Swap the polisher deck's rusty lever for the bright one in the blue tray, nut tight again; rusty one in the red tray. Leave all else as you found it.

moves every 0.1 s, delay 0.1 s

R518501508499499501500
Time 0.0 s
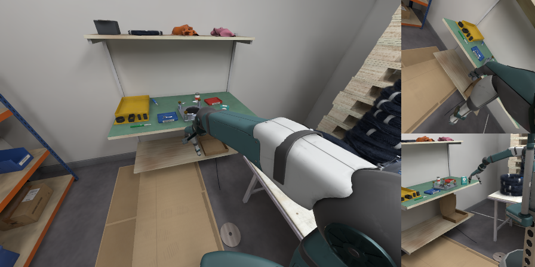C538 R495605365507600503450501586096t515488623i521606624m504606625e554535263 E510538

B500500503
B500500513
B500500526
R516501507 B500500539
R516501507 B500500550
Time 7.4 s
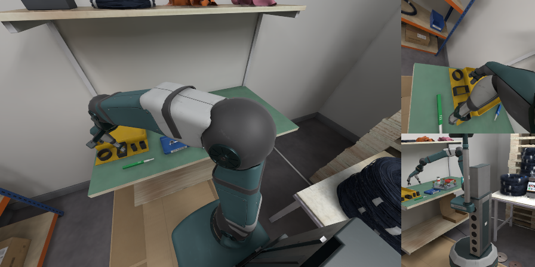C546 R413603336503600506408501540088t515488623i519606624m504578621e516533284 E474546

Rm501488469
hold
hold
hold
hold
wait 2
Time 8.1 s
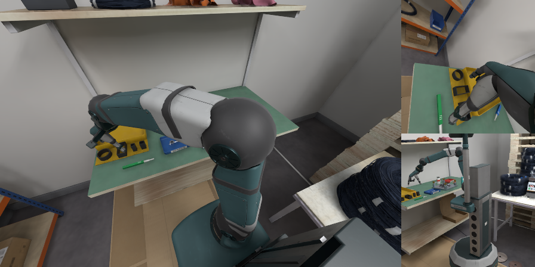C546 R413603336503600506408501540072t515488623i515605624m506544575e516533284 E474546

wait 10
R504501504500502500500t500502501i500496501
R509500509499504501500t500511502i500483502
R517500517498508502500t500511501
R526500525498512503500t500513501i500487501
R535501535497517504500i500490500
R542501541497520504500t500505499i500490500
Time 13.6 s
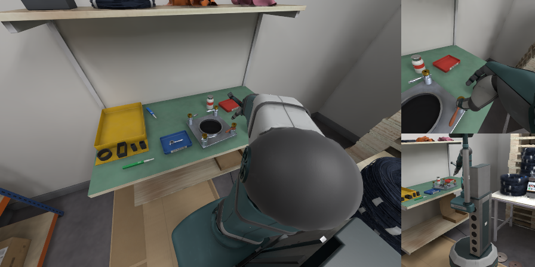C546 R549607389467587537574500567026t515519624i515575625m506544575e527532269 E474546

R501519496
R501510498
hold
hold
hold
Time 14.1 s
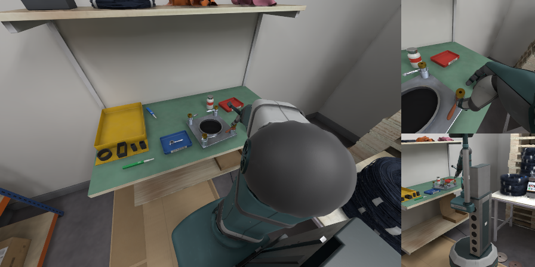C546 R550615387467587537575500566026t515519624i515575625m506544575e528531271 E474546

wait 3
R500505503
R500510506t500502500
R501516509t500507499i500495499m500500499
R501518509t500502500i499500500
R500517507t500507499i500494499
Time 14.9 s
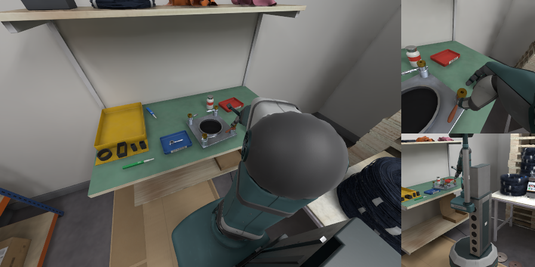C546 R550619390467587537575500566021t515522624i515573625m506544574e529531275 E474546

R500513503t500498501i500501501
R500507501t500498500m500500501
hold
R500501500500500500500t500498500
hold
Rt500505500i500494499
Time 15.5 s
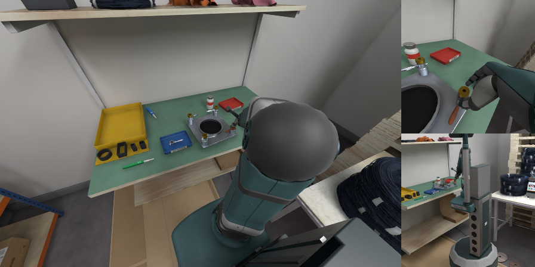C546 R550623391467587537575500567023t515521624i515574626m506543575e530531279 E474546

Ri500494500
Ri500494500
Rt500504500i500496500
Rt500503500i500494500
Rt500504500i500494500
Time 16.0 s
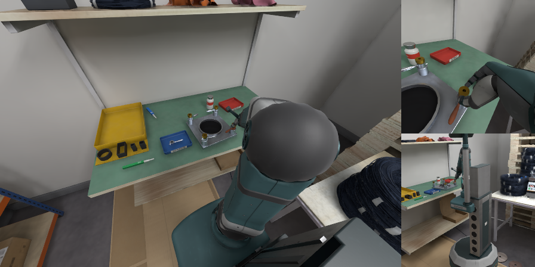C546 R550623391467587537575500566014t515526624i516567626m506543575e530531279 E474546

Rt500499500i500495500
Rt501507499i501492498m500500499
R500502500t502522493i503479492m500500497
Rt504535485i506467483
R500501500500499499500t504538483i507464481m500500497
R500501500497496497500t505538482i508463480m500500497
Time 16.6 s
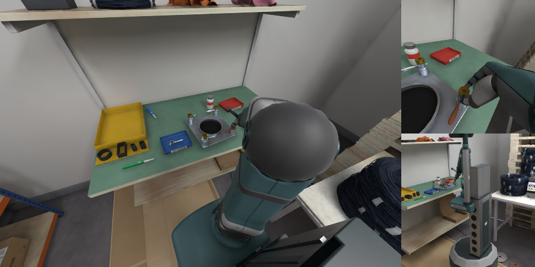C546 R550623391467587537575500567009t515529624i515563625m506544572e530531280 E474546

R500501501493492494500m500500497
R499501503491487490500m500500497
R499500503490483488500m500500497
R498500503490482487500
R498501503491481487500m500500497
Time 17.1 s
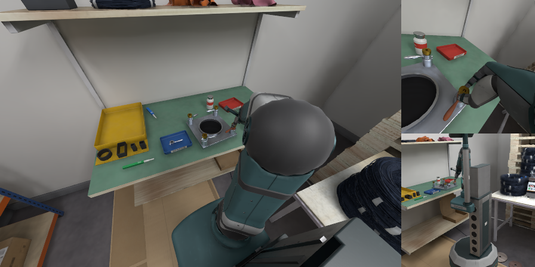C546 R550623392474594521562499579009t518529624i515562625m506544568e530531282 E474546

R497501503492480487500
R496501503493480487500t498538482m500500497
R495501503495480487500
R495501502496479487500t494538482m500501498
R495501502496479486500
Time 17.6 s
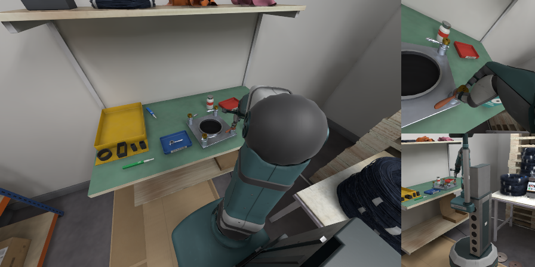C546 R550623392493600503531499595008t524530624i515562625m507544564e531532285 E474546

R495502502497479486500t492537482m500501499
R494502501499479486500
R494502500500480486500t491537482
R495502500500483488500
R497503500500487490500
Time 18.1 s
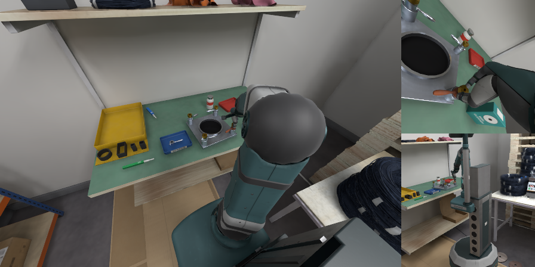C546 R550623392518598501495500600008t520530624i515562625m507545563e531532286 E474546

R499502500501492494500
hold
hold
hold
Rt500520493i503480492
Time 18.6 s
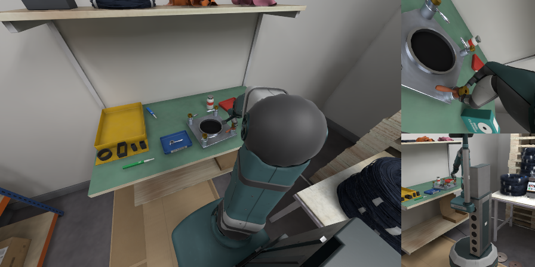C546 R549623392527596506482500598009t514529624i515562625m507545563e531532285 E474546

Rt501500500i500500501
Rt501498500i500502500
Rt500497500i500504500
Rt500493499i500507499m500500502
Rt501494500i500508500m500501504
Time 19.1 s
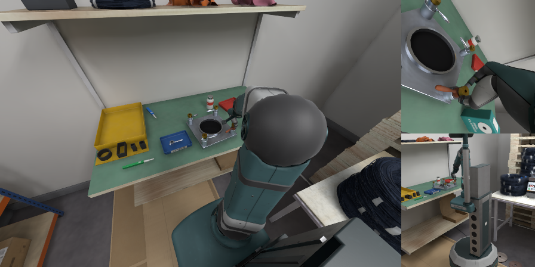C546 R549623392527596505482500598013t514526624i515565626m507545563e531532285 E474546

Rt501497500i500505500m500500506
Ri500501500m500500506
R500501500500502502500t500493500i500508500m500499505
R500501499500506505500m500499505
R501501499500512509500
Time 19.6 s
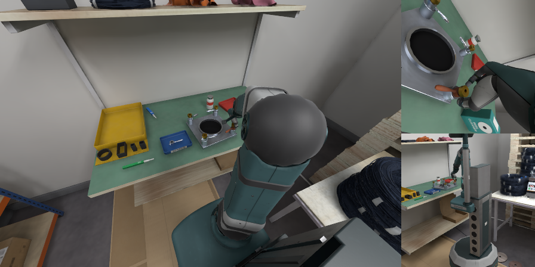C546 R549623392526596505483500599023t515521624i515572625m507545570e531532285 E474546

R502501500500518513500
R502501500500521515500
R502501498500521515500
R501500495500516511500
R500500492500508505500
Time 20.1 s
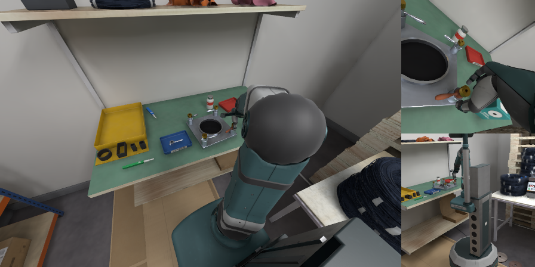C546 R549623392505600500514500599032t515515624i515579625m507544574e531532285 E474546

R499500492m500500501
R499501495500500500500
hold
R500501500
hold
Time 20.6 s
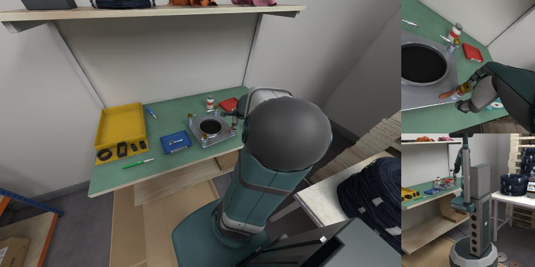C546 R549623389500600500521500598032t515514624i515580625m507544574e530531283 E474546

Ri500499500
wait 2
R499501495
R497500490
R493500491500499500500i500498500
R489501495500497500500i501494500
R488501495500497500500i501489500
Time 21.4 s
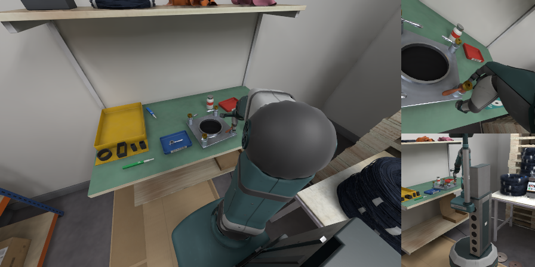C546 R547622386500600500520500598036t515514624i514588625m507544574e530531280 E474546

R490501492500498500500i501487500
R494501490i501487500
R498501489i500487499
R503501489500502500500i500490499
R508502490500503500500i499495499
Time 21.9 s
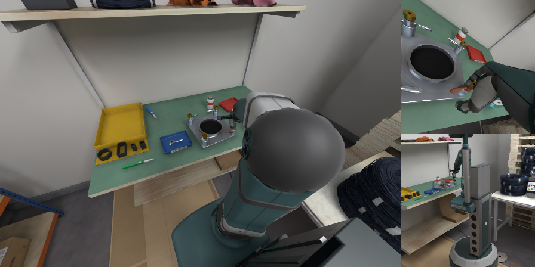C546 R544622383500600500517500599030t515514624i516574625m507544574e529531276 E474546

R511501493500503500500i499504500
R513501496499503500500i499507501
R513501500499503500500
R513501503500503500500i500507501
R511502507i500507500
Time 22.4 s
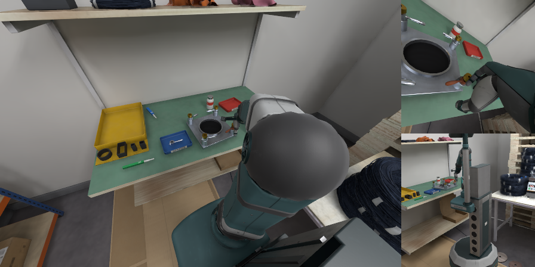C546 R549622380500600500522500597029t515514624i515574625m507544574e529531275 E474546

R508502510500501500500i500508500
R502502511i499509500
R497502511500499500500i500509500
R492501510500497500500i500507500
R488501508500496500500
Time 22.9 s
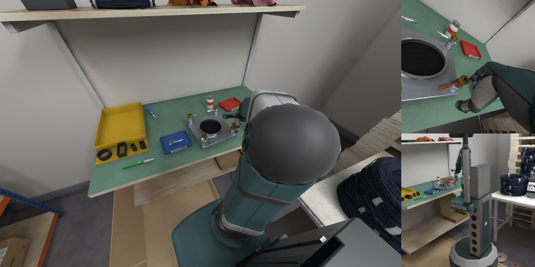C546 R551622385500600500523500597034t515514624i514582625m507544574e529531279 E474546

R485501504500496500500i502500500
R484501501500496500500i502496501
R485501497500497500500i503493501
R488501494500498500500i502490501
R493501491i501489500
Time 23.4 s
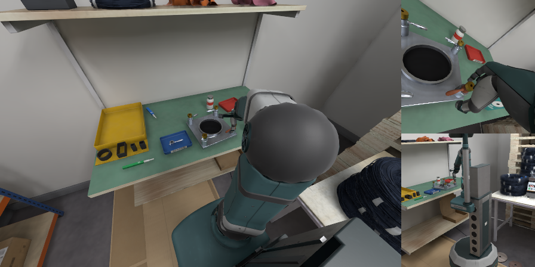C546 R545622385500600500518500598037t515514624i515588625m507544574e530531279 E474546

R497501489i500488500
R502501489500501500500i499488499
R507502490500502500500i499490499
R511502493500503500500
R514501496499504500500i499499500
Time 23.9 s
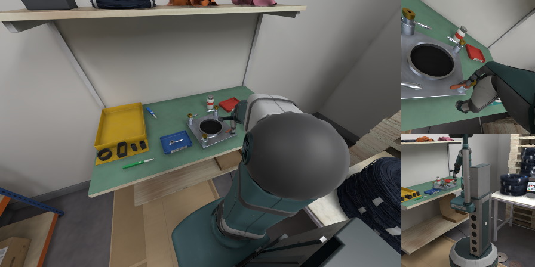C546 R545622381500600500519499598029t515514624i516573625m507544574e529531274 E474546

R514501500499504500500i499503500
R513501503500503500500i499505500
R511501506500502500500i499507500
R507501509500501500500i499507501
R502501510i499508501
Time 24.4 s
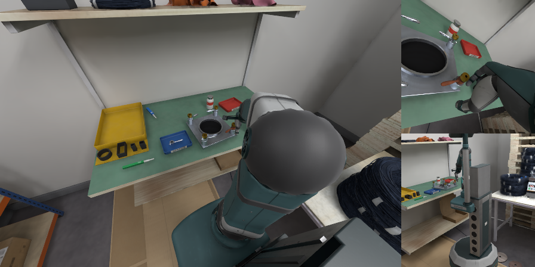C546 R551622382500600500524500597029t515514624i515574625m507544574e529531276 E474546

R497502511500499500500i500509501
R492501510500497500500
R488501508500496500500i501505500
R485501504500496500500
R483502500500496500500i502497500
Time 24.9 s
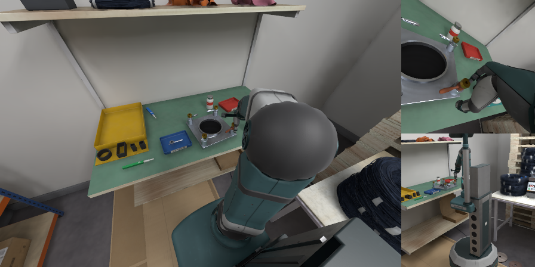C546 R549622386500600500521500598036t515514624i513586625m507544574e530531280 E474546

R485501496500496500500i503494500
R488501493i502490500
R492501491i502489500
R496502489i500488500
R502501489500501500500i500488500
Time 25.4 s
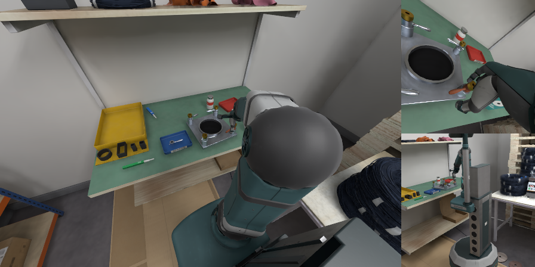C546 R544622384500600500517500599035t515514624i517584625m507544574e529531277 E474546

R507501490500503500500i499491500
R511501493500504500500
R514501496500504500500i498499500
R514501500500503500500i499502500
R513501503500503500500i498504500
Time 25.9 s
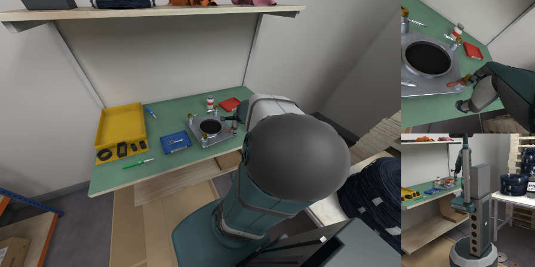C546 R548622380500600500522500598028t515514624i516572625m507544574e529531274 E474546

R511502506i499506500
R507502508i499506500
R502501510i499507500
R497501511500499500500i500508501
R492501510500497500500i500508501
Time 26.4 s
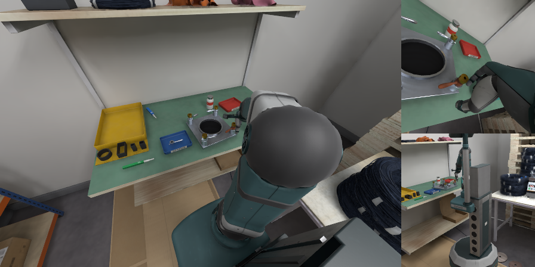C546 R551622384500600500524500597030t515514624i514575625m507544574e529531278 E474546

R489502507500496500500i501507501
R491502504i502503500
Ri503498500
R496501500i503495500
R497501500i502493500
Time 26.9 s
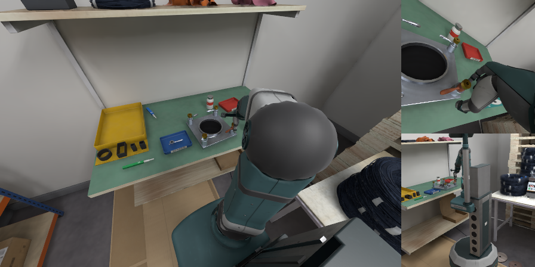C546 R549622386500600500521500598036t515514624i514587625m507544574e530531280 E474546

Ri502492500
Ri501491500
Ri501490500
Ri501489500
Ri502488499
Ri502487499
Ri502486499
Ri502485499
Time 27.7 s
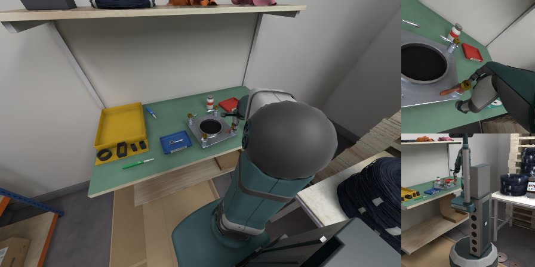C546 R549622387500600500521500598035t515514624i515584625m507544574e530531280 E474546

R494501497500499500500i502485499
R489501497500497500500i502484499
R486501495i502483499
R487501492499497500500i501482498
R491501489i500482498
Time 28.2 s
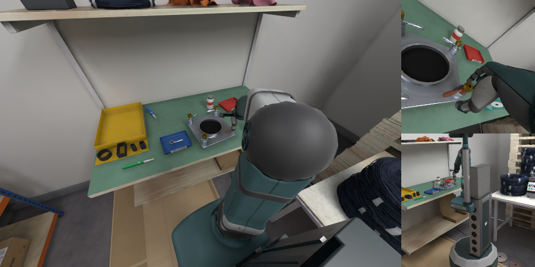C546 R546622386500600500519500598034t515514624i516583625m507544574e530531279 E474546

R496501488
R501501489500501500500
R505501491500502500500i499509501
R509501492500503500500i499512502
R512501495500503500500i499512502
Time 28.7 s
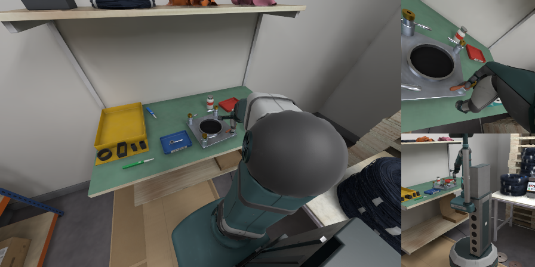C546 R545622381500600500518500598026t515514624i516567624m507544574e529531275 E474546

R513501498500503500500i499507501
R514502502500503500500i499507500
R512502506500503500500i499508500
R509502509i499509500
R504502511i499509500
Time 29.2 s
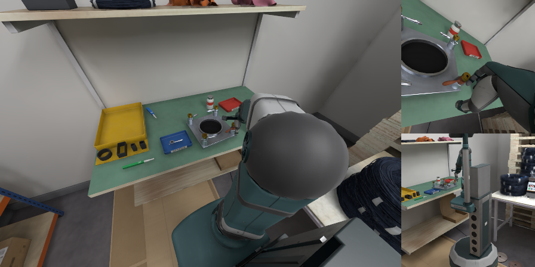C546 R550622381500600500524500597030t515514624i515575625m507544574e529531275 E474546

R499502512500499500500i499509500
R494501510500498500500i500507500
R490501508500497500500i501504500
R487501505500496500500i502501500
R485501503500496500500i502497501
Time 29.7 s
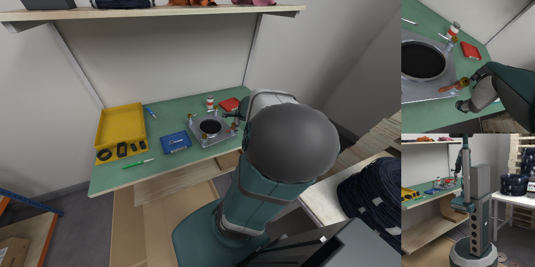C546 R550622385500600500522500597036t515514624i513586625m507544574e530531279 E474546

R485501499500496500500i503494501
R486501495500497500500i502491501
R490501492500498500500i502489500
R495501490i501488500
R500501489i500488499
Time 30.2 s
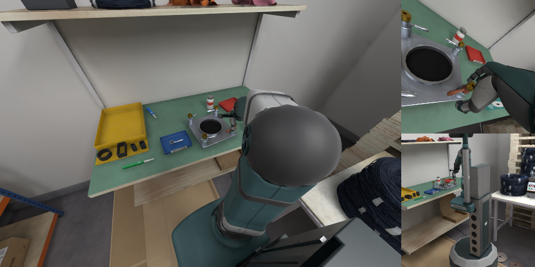C546 R544621385500600500517500598036t515514624i516587626m507544574e529531277 E474546

R505501489500502500500i499490499
R510501492500503500500i499493499
R513501495499504500500i498497500
R514502498499504500500i499501500
R513502501500504500500i499503500
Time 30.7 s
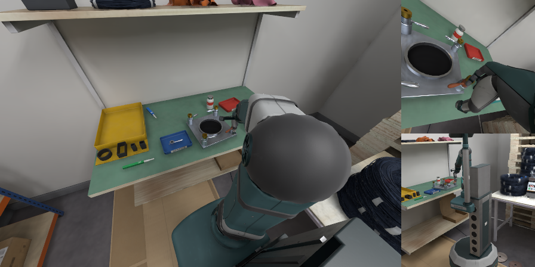C546 R547621380500600500520500598029t515514624i516572625m507544574e529531274 E474546

R512501505i499506501
R509501508i499506501
R504501510i499507501
R499502511500499500500i499508500
R494502510500498500500i500508500
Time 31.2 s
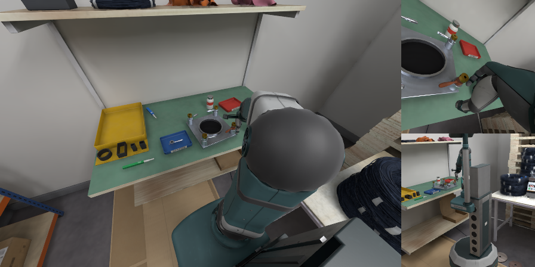C546 R552621383500600500524500597030t515514624i515574625m507544574e529531277 E474546

R489502508500497500500
R484501504500496500500i501504500
R479501498500495500500i502499500
R479501492500495500500i503494501
R484501489i503489501
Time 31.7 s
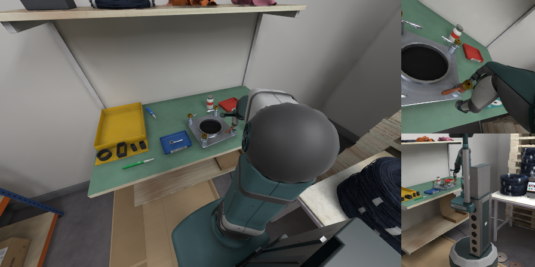C546 R547621386500600500519500598038t515514624i513590625m507544574e529531278 E474546

R493501489i501488501
R500501491i500492500
R505502494500502500500i499498500
R510502497500503500500
R515501501500504500500i499502500
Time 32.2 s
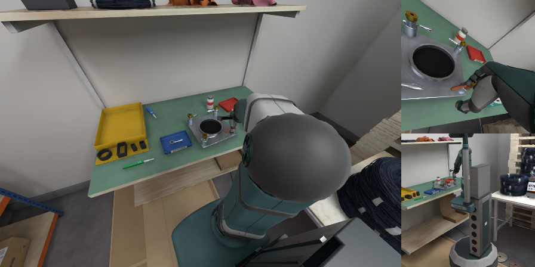C546 R544621381500600500518500598031t515514624i516577626m507544574e529531274 E474546

R518501505499504500500
R519502509499504500500i499508500
R517502511500503500500i499513500
R512502512500502500500i499517501
R506503511i499514500
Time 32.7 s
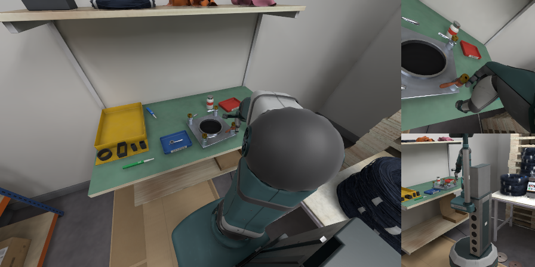C546 R551621383500600500524500597029t515514624i515573625m507544574e529531277 E474546

R500501508i500503500
R494501505500498500500i500497500
R488501502500497500500i500494500
R485501499500496500500
R487501502501497500500
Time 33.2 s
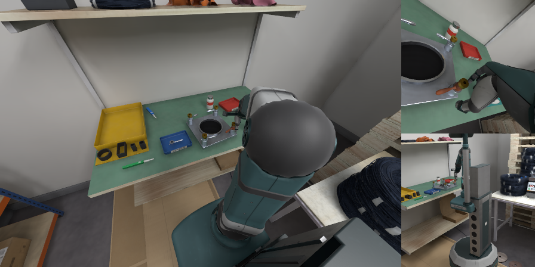C546 R550621387500600500522500598034t515514624i515582625m507544574e530531281 E474546

R492502508500498500500i501495500
R497502509i502493500
Ri501494500
Ri500499500
Ri500501500
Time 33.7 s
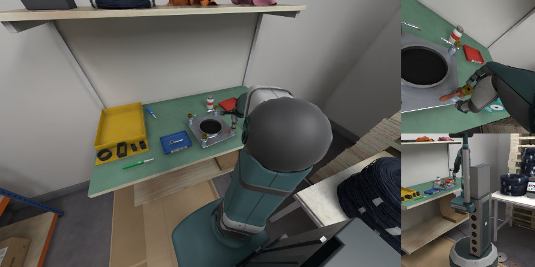C546 R547621389500600500519500598032t515514624i515578625m507544574e530531282 E474546

hold
hold
R502501502501504503500t501505500i500495500
R504501504502510506500i500495500
R507502505505516510500i500495500
R508502504507521513500i500499500
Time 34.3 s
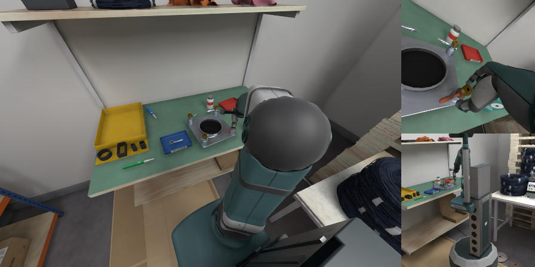C546 R548621390496600501525500597027t515517624i515575625m507544574e530531283 E474546

R507502501509523515500t500506500i500494500m500499498
R505502499510523515500t500500501i500499500m500499500
R504503497511522515500t500505500i500494499m500500499
R503503496511521515500t500501500i500498500m500500501
R502502497509517513500t500501500i500501500
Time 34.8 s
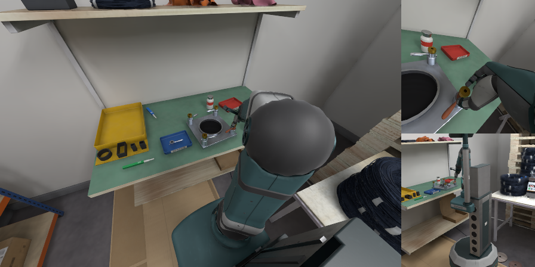C546 R550622392474594522561498579021t515521624i515571625m507543574e530531281 E474546

R502502498507511509500t500504500i500497500
R502502499504506505500i500496500
R501502499t500504500i500496500
Rt500504500i500497500
Rt500504500i500496500
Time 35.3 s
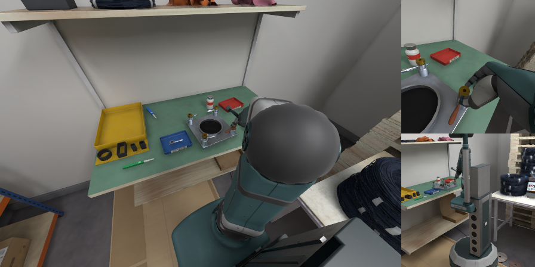C546 R550622391467586537575500567014t516526624i515567625m507543574e530531279 E474546

Rt499500500i499500500
Rt500504499i501496499m500500499
Rt500509497i501491497m500500497
R500500500t501513497i502488497
R500496500t501512497m500500497
R500491500t501512497i502488497m500500497
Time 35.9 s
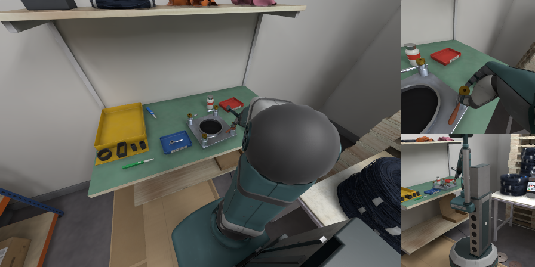C546 R550622391467587537575500567011t515528624i516565625m507543572e530531279 E474546

R500486501t501510498i501490498m500500497
R500484502t500506499i500494499m500500497
R501485507t501504499i500496499m500500497
R503488513m500500497
R505498524t501505499
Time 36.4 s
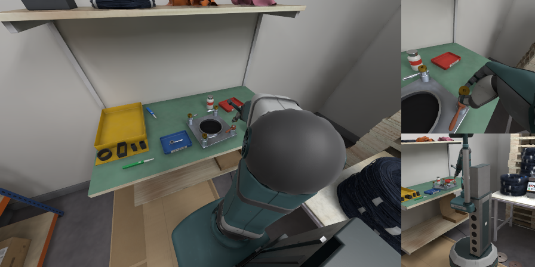C546 R551614393467587537574500567012t515528624i515565625m507544567e529531276 E474546

R507508533m500501498
R508515542500499500500
R509518546t501506498i501494498
R510520548t500508498i501492498m500500499
R510521548t500509498i501491498
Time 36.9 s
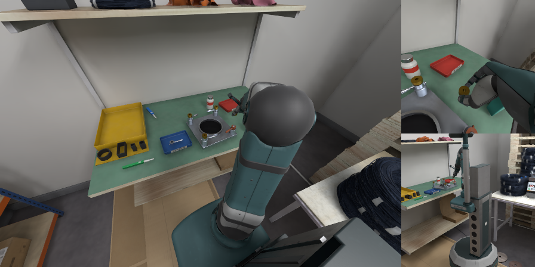C546 R554619413466587536574501568012t516528624i515565625m507544565e534533294 E474546

R510523546t501510498i502490498m500500498
R509526542t502511497i502489497
R507530531t502512497i502488496
R504531519501500499500t501513497i501487496
R502525509
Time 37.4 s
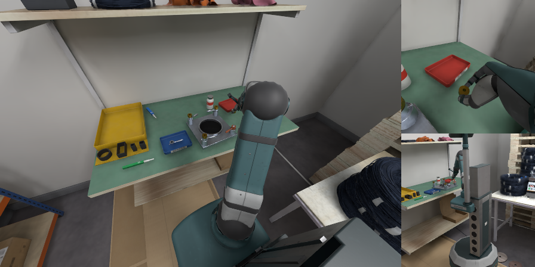C546 R558632433466587536573501568011t516528624i516565625m507544563e539542318 E474546

R501517503501500500500t501511497i501489497m500501500
R500509500t501507499i501494499
R500503499t501505499i501495499m500500501
hold
Rm500499502
R500501500
